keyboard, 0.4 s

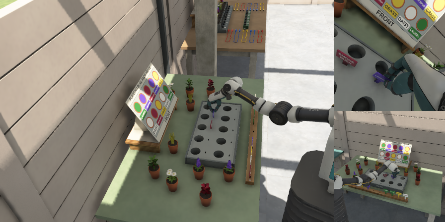R 181 1117 1422, -5 100 0, -96 -5 27, 0, tips 14 39 124, 22 53 125, 6 53 124, -10 43 56, -22 42 51. Base. Camera 1161, -6 61 79, 100 9 0

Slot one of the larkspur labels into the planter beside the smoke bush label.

> f6 thumb 0 -1 1 middle 0 1 1
